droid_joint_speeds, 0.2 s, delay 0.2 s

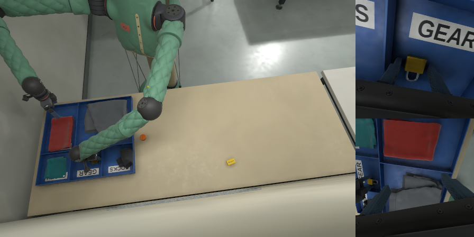R joints 111 53 -117 114 -90 70 -78, 742 -267 247, 15 2 -99, -67 -73 -11, 110. L joints 90 12 -118 67 -79 64 -101, 925 -10 20, 0 0 -100, 46 -89 0, 56. Torso joints 719. Base. Camera 917 597 1237, -34 -15 -93, -35 94 -2

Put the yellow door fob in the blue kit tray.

[0.01, 0.00, 0.00, 0.00, 0.01, 0.01, 0.00, 0.00, 0.20, 0.07, 0.03, 0.15, 0.09, 0.12, 0.17, 0.49, -0.006, 0.000, 0.000, 0.00]
